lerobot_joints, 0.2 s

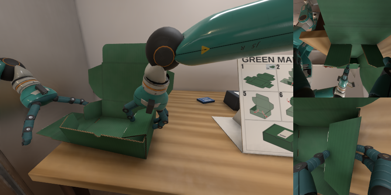R joints 87 29 -82 93 -118 64 -4, 488 62 60, 32 23 -92, 9 -97 -21, 59, tips 0 -39 140, 12 39 141, -12 36 141. L joints 41 63 -31 69 -65 85 -5, 462 328 57, -7 -71 -70, 99 -12 2, 126, tips 0 102 126, 12 -102 129, -12 -103 128. Torso joints 480. Base. Head 8 23. Camera 200 13 270, 91 13 -39, 14 -99 0
{"right_j1.pos": 86.6, "right_j2.pos": 28.9, "right_j3.pos": -82.3, "right_j4.pos": 93.5, "right_j5.pos": -118.0, "right_j6.pos": 64.1, "right_j7.pos": -4.4, "right_grip.pos": 47, "right_thumb_x.pos": 0.0, "right_thumb_y.pos": -38.9, "right_thumb_z.pos": 140.2, "right_index_x.pos": 11.5, "right_index_y.pos": 38.6, "right_index_z.pos": 141.0, "right_middle_x.pos": -11.5, "right_middle_y.pos": 36.5, "right_middle_z.pos": 141.4, "left_j1.pos": 41.1, "left_j2.pos": 62.6, "left_j3.pos": -31.0, "left_j4.pos": 69.5, "left_j5.pos": -65.0, "left_j6.pos": 85.4, "left_j7.pos": -5.3, "left_grip.pos": 100, "left_thumb_x.pos": 0.0, "left_thumb_y.pos": 102.2, "left_thumb_z.pos": 125.7, "left_index_x.pos": 11.5, "left_index_y.pos": -102.2, "left_index_z.pos": 128.6, "left_middle_x.pos": -11.5, "left_middle_y.pos": -102.7, "left_middle_z.pos": 128.3, "t1.pos": 479.7, "forward.pos": 0.0, "left.pos": 0.0, "turn_left.pos": 0.0, "pan.pos": 8.0, "tilt.pos": 23.0}

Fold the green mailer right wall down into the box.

{"right_j1.pos": 86.3, "right_j2.pos": 29.0, "right_j3.pos": -82.3, "right_j4.pos": 93.5, "right_j5.pos": -118.0, "right_j6.pos": 63.6, "right_j7.pos": -4.5, "right_grip.pos": 36, "right_thumb_x.pos": 0.0, "right_thumb_y.pos": -20.2, "right_thumb_z.pos": 134.3, "right_index_x.pos": 11.5, "right_index_y.pos": 25.4, "right_index_z.pos": 139.2, "right_middle_x.pos": -11.5, "right_middle_y.pos": 26.2, "right_middle_z.pos": 139.5, "left_j1.pos": 45.6, "left_j2.pos": 57.4, "left_j3.pos": -32.3, "left_j4.pos": 59.7, "left_j5.pos": -65.3, "left_j6.pos": 87.5, "left_j7.pos": -10.2, "left_grip.pos": 100, "left_thumb_x.pos": 0.0, "left_thumb_y.pos": 102.4, "left_thumb_z.pos": 125.5, "left_index_x.pos": 11.5, "left_index_y.pos": -102.8, "left_index_z.pos": 128.1, "left_middle_x.pos": -11.5, "left_middle_y.pos": -101.9, "left_middle_z.pos": 128.3, "t1.pos": 479.5, "forward.pos": 0.0, "left.pos": 0.0, "turn_left.pos": 0.0, "pan.pos": 7.8, "tilt.pos": 23.0}
